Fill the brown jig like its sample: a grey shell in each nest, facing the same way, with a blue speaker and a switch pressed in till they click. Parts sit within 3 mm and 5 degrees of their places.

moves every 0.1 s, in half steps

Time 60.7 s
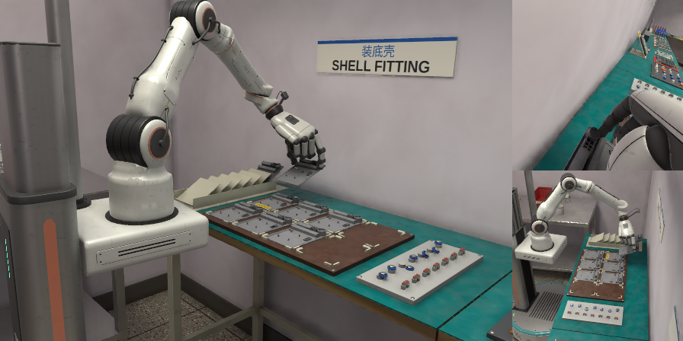C513 R546583632522595522575498433060t521510677i521620678m509564589r486560579l469560572e460474558

R553510403492502506500
R553508403491502508500
R553510403491502508500
R551510404491500508500
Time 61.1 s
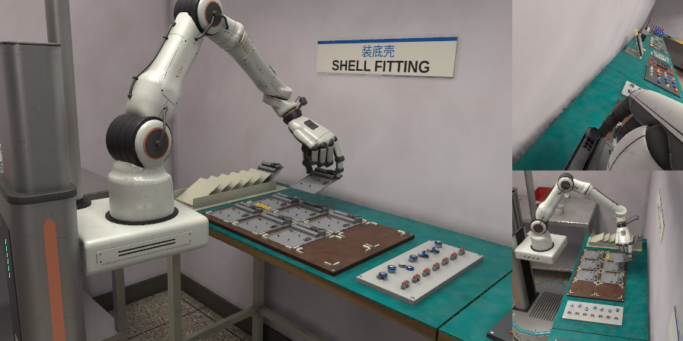C513 R558585611516597516574499433060t521510677i521620678m509564589r486560579l469560572e464471551

R553510403492500506500
R551510404492502506500
R551510404492502506500
R551510404491500508500
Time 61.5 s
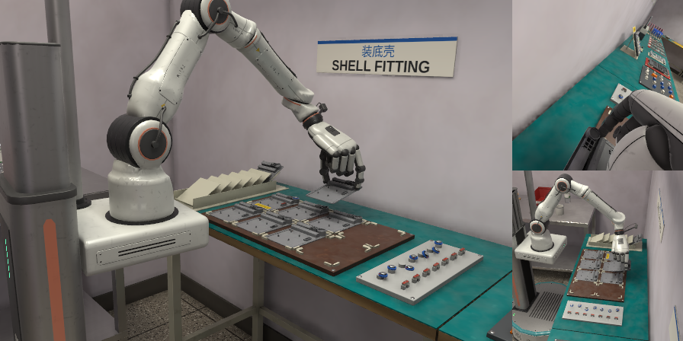C513 R569588590510599511574500433060t521510677i521620678m509564589r486560579l469560572e469470544

R551510404491500508500
R552510406492502506500
R551512404492502506500
R551512407491500505500
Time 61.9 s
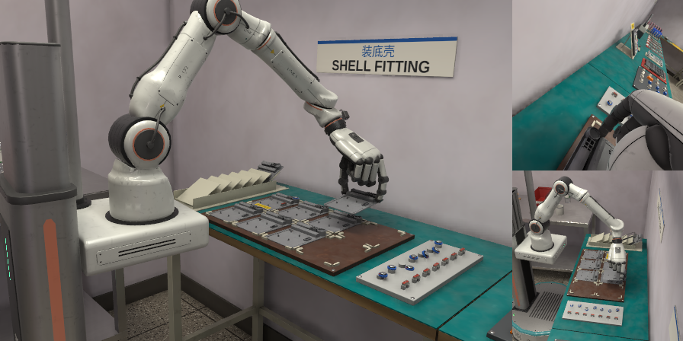C513 R580591569504600505574501433060t521510677i521620678m509564589r486560579l469560572e475471538

R549516408491500505500
R541532423493500504500
R533550439493500504500
R519552464
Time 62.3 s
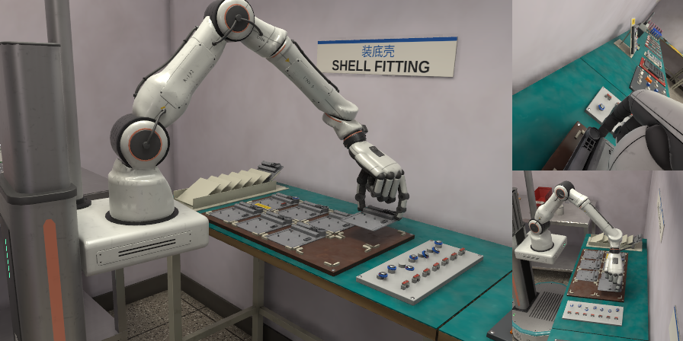C513 R589600554499600500575501434060t521511677i521620678m509564589r486560579l469560572e484475535

R507542487
R497520500
R497504503
hold
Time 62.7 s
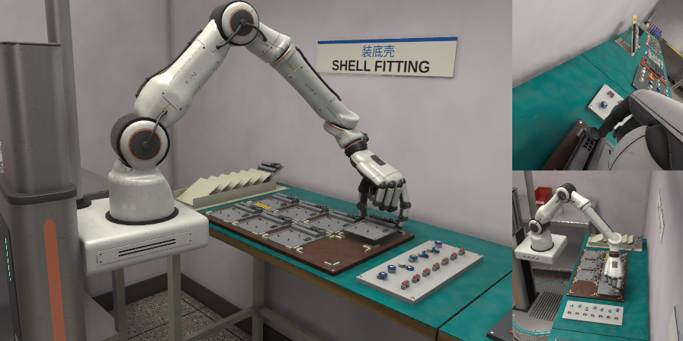C513 R589604553500600500575500434060t521511677i521620678m509564589r486560579l469560572e486477536

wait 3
R497498500
hold
Rt499521499i502479499r500501500
hold
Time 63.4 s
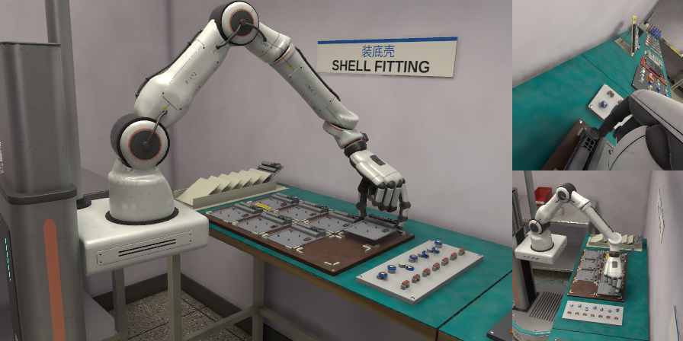C513 R589604553500600500575500433060t521511677i521620678m509564589r486560579l469560572e486477536

hold
R498508501501502502500
R498518504500504503500t502520499
R498522504500504503500
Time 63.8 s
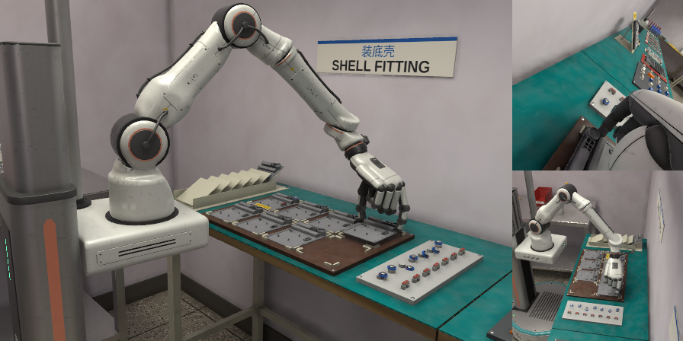C513 R589607554499600500573501432060t519511677i521620678m509564589r486561580l469560572e488478537

R498516501
R499510498
R499508498
hold
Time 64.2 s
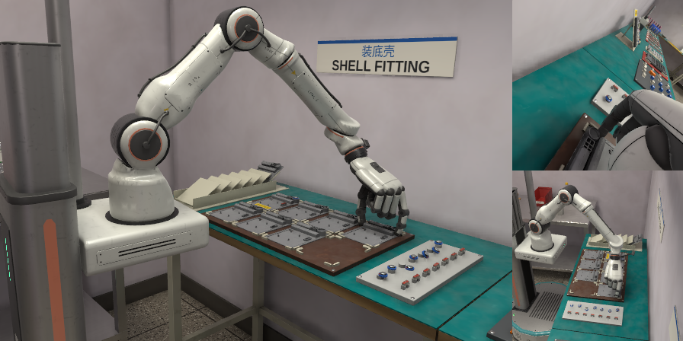C513 R589609554499600500573501432060t520510677i521620678m509564589r486561580l469560572e489480537

hold
Rt501516499i501485499
R497498500t500505500i500495500
Rt500499500i500501500
R499494498t500498500i500501500
R499478498t500498500i500501500
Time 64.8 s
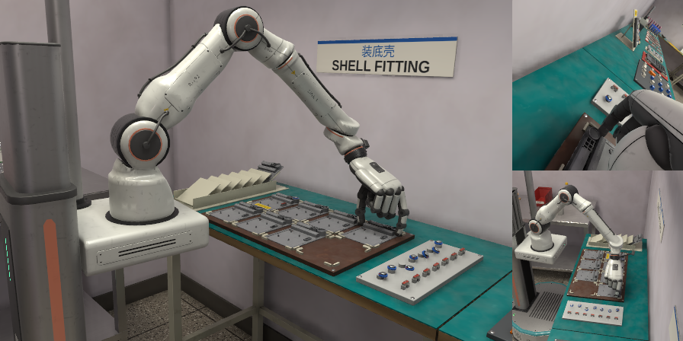C513 R589609554499600500573501432063t520509677i521622678m509564589r486561580l469560572e489480537

R498456501t500498500i500502500
R490430513502500499500t500495500i500506500m500499503r500499502l500499502
R479416528503500497500t500494500i500508500m500499508r500498506l500500504
R462430552503500495500t501495500m500497511r500498505l500498505
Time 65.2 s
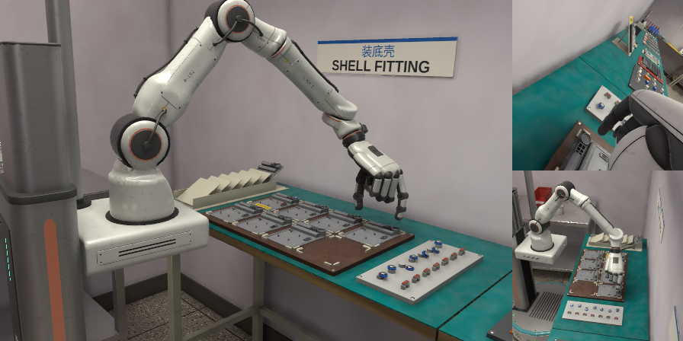C513 R587596557500600501573501432070t520504677i521628678m509563592r486559582l468559574e482474536

R447454574505500493500t501498500m500498510r500498509l501497508
R437476587506500492500m500500508l501498505
R435488592509498492500m500501505r500499506
R435494592509498492500m500501503r500500503l501500502
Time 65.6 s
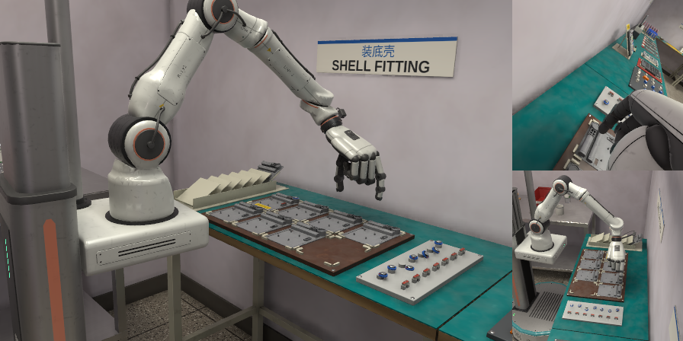C513 R575589575507600506573499432072t521502677i521630678m509562604r486557591l469557581e473469539

R435494592508500494500m500500502r500500503
R436494589508500494500
R435494592509498492500l500499502
R435494592509498492500
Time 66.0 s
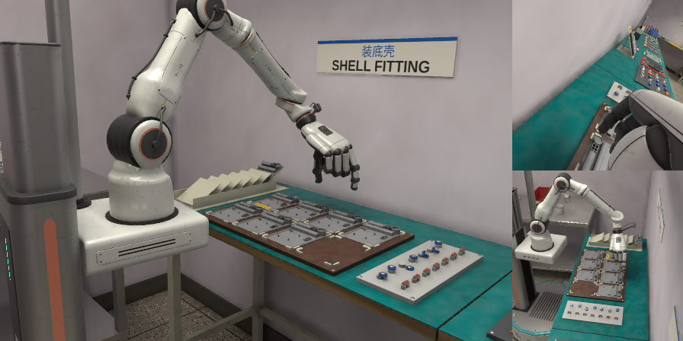C513 R561588595513598511573498432072t521502677i521630678m509562605r486557594l470556583e466468544

R435494592509500492500
R435494592509500492500
R437494590508498494500
R437494590508498494500l501500500
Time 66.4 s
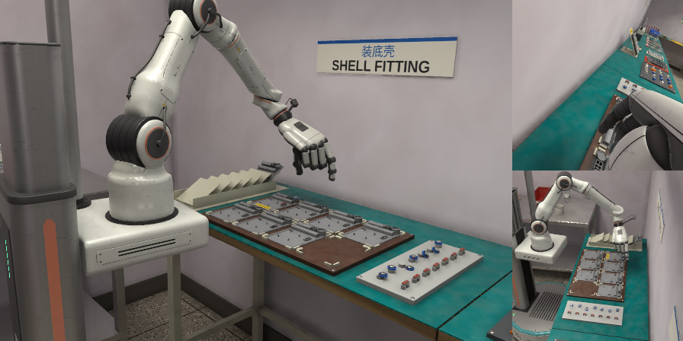C513 R548586615520597517573497432072t521502677i521630678m509562605r486557594l469556584e460470551

R435494592509498492500
R436492589509498492500
R437494587509498492500
R437494587509498492500
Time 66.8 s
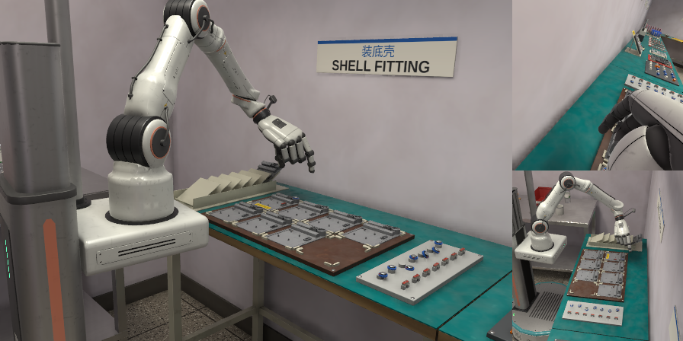C513 R534585636526594522573496432072t521502677i521630678m509562605r486557594l470556584e455473560

R437494587509500492500
R438492589509500492500
R438492589509498492500
R437492587509498492500
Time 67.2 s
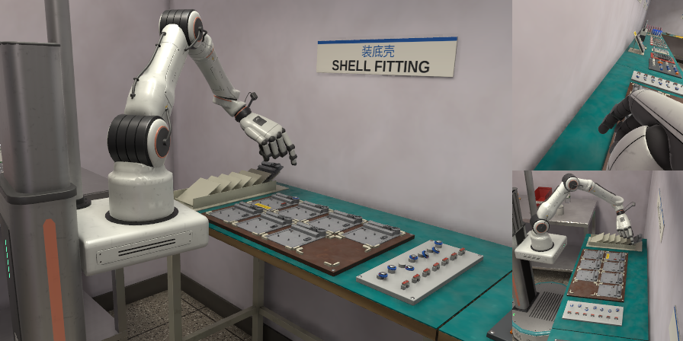C513 R520584656532591528573495432072t521502677i521630678m509562605r486557594l470556584e449479569

R440496585509498492500
R452512580508498494500
R466528569508498494500
R485536545
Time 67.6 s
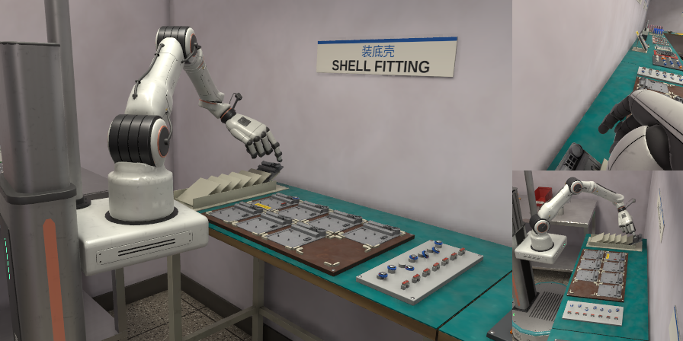C513 R510586674537587532573494432072t521502677i521630678m509562605r486557594l470556584e445490580

R499532521
R505516503
R503504497
R500498497
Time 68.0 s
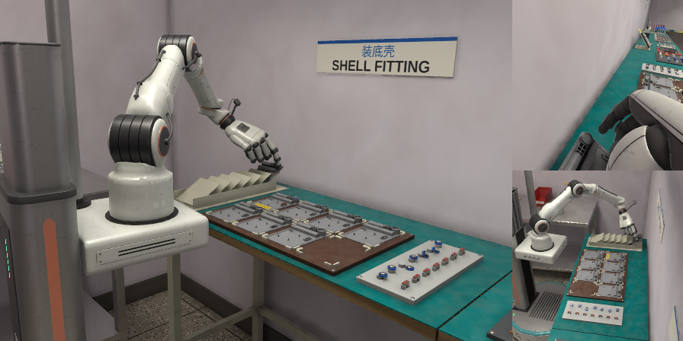C513 R510591677537587533573495432072t521502677i521630678m509562605r486557594l470556584e445493583

hold
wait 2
R502496496
hold
hold
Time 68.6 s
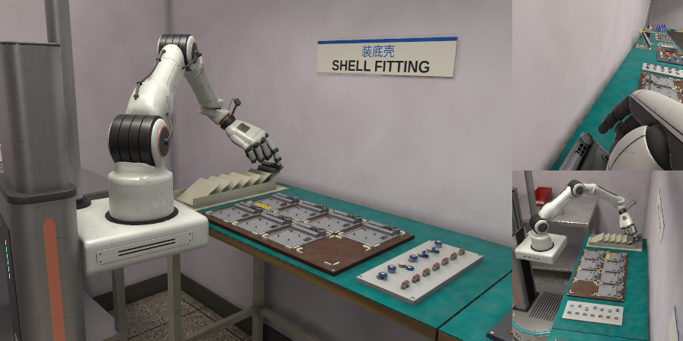C513 R510591677537587533573495432072t521502677i521630678m509562605r486557594l470556584e445493583

hold
R504510502t500505500i500495500
R511522507501500502500
R512526508t500505500i500495500
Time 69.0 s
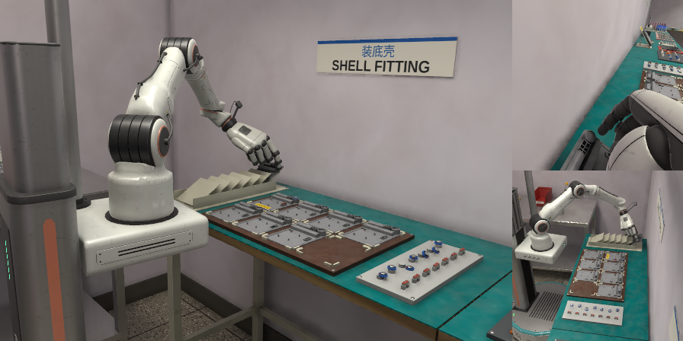C513 R511594678536587533573496432066t521506677i521626678m509562605r486557594l470556584e446495584

R509518505t500505500i500495500
R504508502t500505500i500495500
R502502499t500505500i500495500
Rt500499500i500495500
Rt500501500i500499500
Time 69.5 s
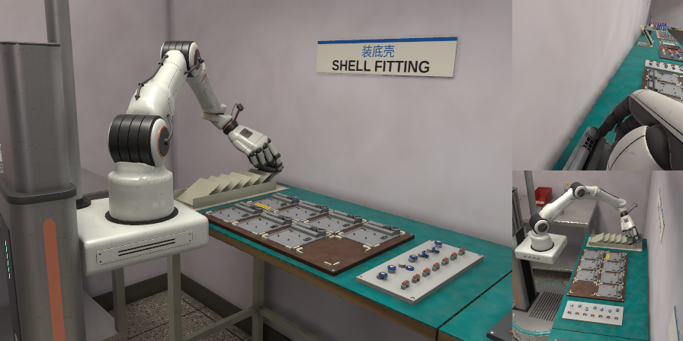C513 R512596679536587534573495432062t521508676i521622678m509562605r486557594l470556584e447498585

Rt500508500i501492500m500500498r500500498l500500499
Rt501517500i502486500m500499495r500500496l500500496
Rt501521499i502480499r500500496l501500496
Rm500500495r500500496l501501496
R502496499t501521499i501479499m500500495r500500496l501501496
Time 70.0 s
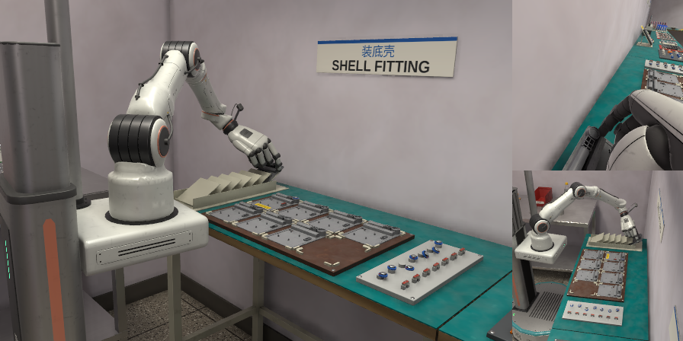C513 R512596679536587533573495432059t522511677i521621678m509561599r486557589l470556580e446498585

R508486504r500500496
R517472512503500497500m500500496r500501496l500501497
R526454520508500491500m500500496r500501496l500501497
R530444524513500487500
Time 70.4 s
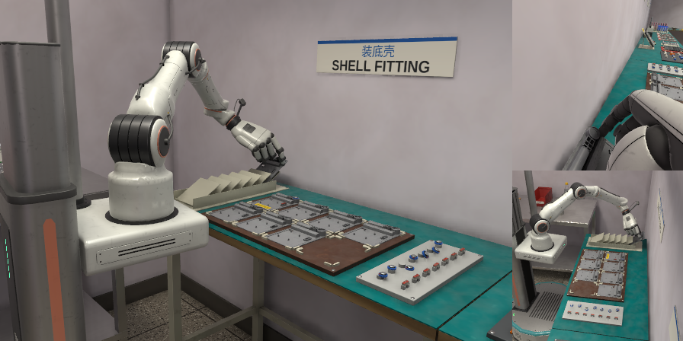C513 R516591682539585536573495432059t522511677i521621678m509561595r486558585l470558576e447498585

R524446519516500485500i502480499m500501496r499501496l500501497
R512460511515500483500
R505466506515500483500
R505466503514500486500m500502498r500502498l500501499
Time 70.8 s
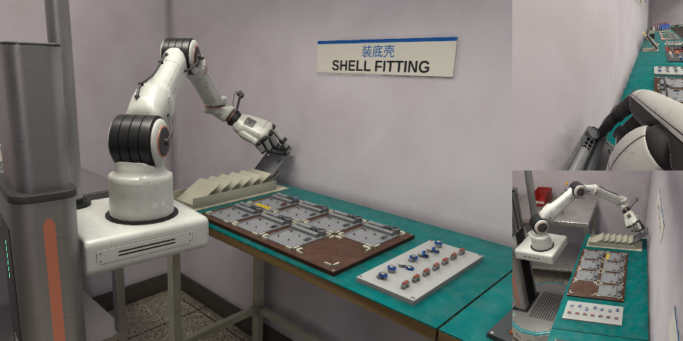C513 R520581686548576544573494431059t522511677i522621678m509562591r486558581l469559573e447496584

R504456499511500488500
R504450492506500492500
R504460471500500497500
R511478447495500504500
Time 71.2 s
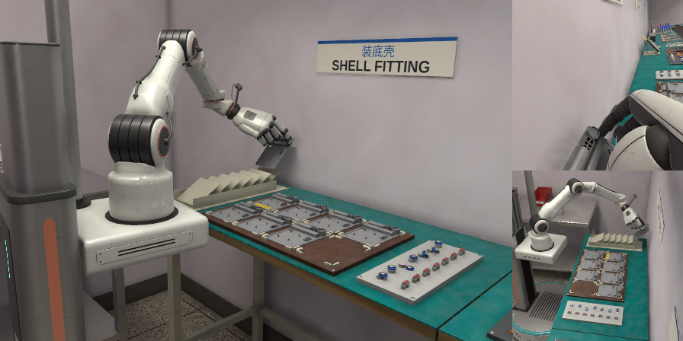C513 R521572683552571548572493431060t522511677i522621678m509564589r486560580l469560572e446490580

R519496422494500508500
R524506403490500510500
R523510396490500510500
R524510393489502512500
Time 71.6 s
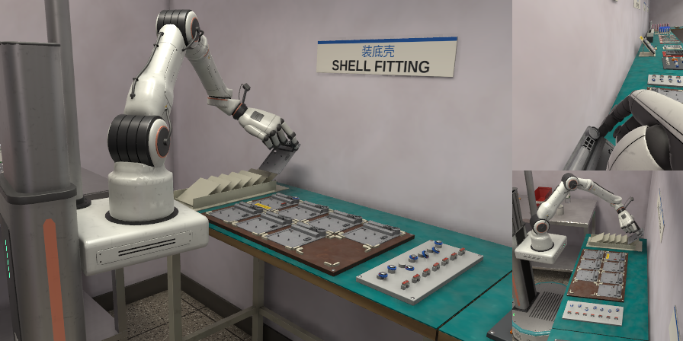C513 R526574662546577543573494432060t522511677i522621678m509564589r486560580l469560572e448478569

R524510393489502512500
R523510396489502512500
R523510396489502512500
R525512395489502512500
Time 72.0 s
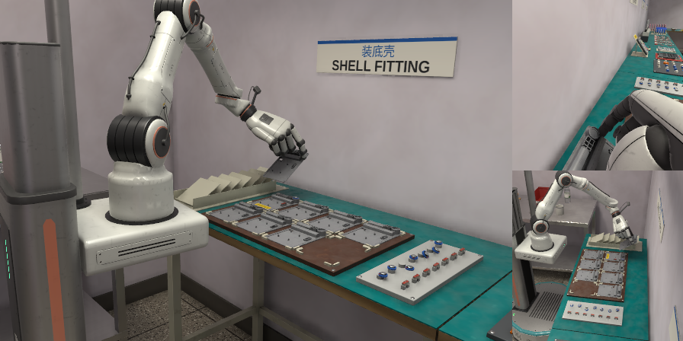C513 R531577640539584537574496432060t522511677i522621678m509564589r486560580l469560572e450470556

R525512395489502512500
R525510395489502512500
R525510395488500510500
R526512393488500510500
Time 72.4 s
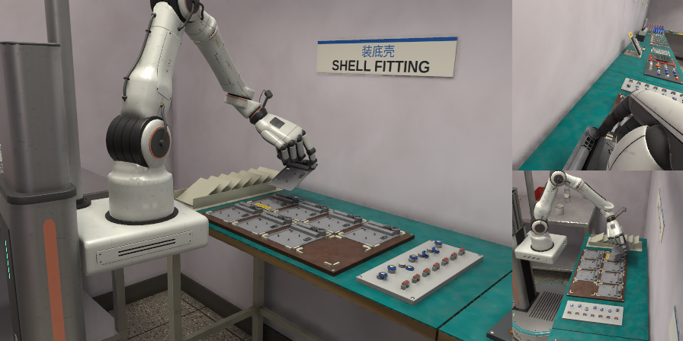C513 R537580617532590531574496433060t522511677i522621678m509564589r486560580l469560572e451464545

R526512393488502510500
R525510392489502512500
R523510396489502512500
R523512396488502510500
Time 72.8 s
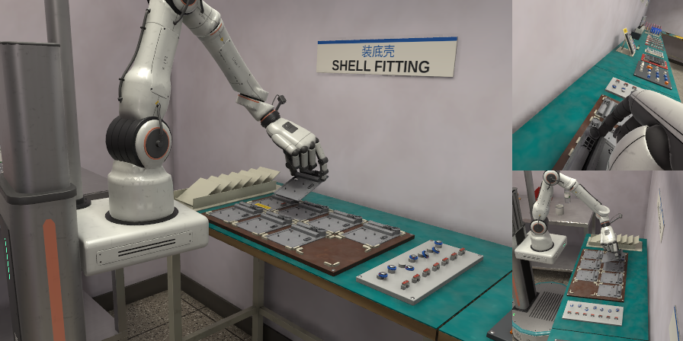C513 R542583594524594523574498433060t522511677i522621678m509564589r486560580l469560572e451460534

R525512397489502509500
R526512396489500509500
R525512397488500510500
R525512395488502510500
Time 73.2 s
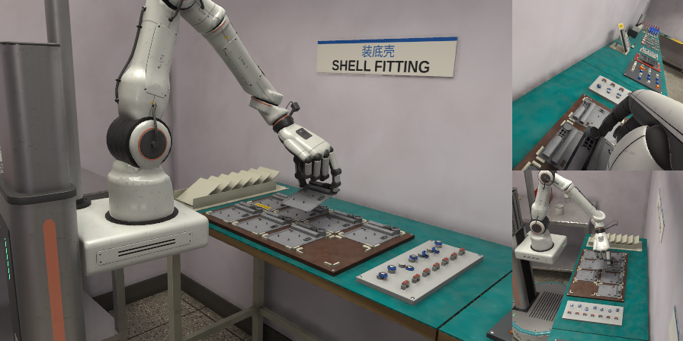C513 R547587571516597516575499433060t522511677i522621678m509564589r486560580l469560572e451459527

R525512395488502510500
R523512396488502510500
R523514396488502510500
R525514395489502509500
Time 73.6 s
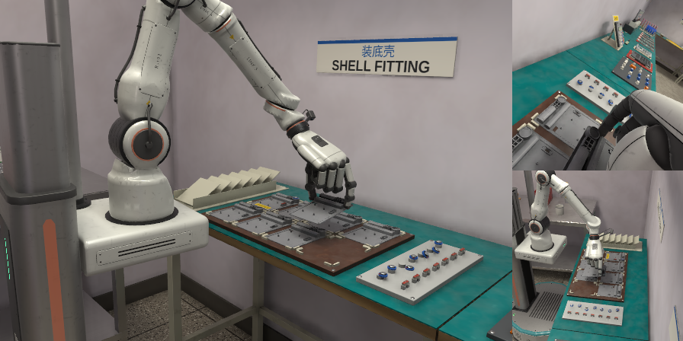C513 R553590548508599508574500433060t522511677i522621678m509564589r486560580l469560572e452458522

R526514396489500509500
R524516400489500509500
R521534415488502507500
R517552435491502505500
